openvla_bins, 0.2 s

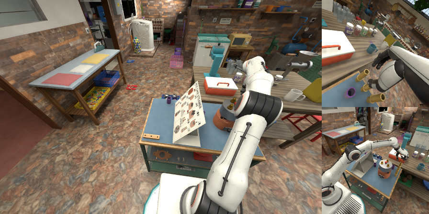R 671 -124 839, 11 67 74, 92 -35 18, 53, tips 22 29 176, 34 103 178, 9 104 178, -14 57 94, -30 55 85. Base. Camera 730, 0 -71 -71

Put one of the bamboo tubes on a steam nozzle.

136 134 149 126 130 126 99 128 128 128 128 128 128 128 128 128 128 128 128 128 128 128 128 128 128
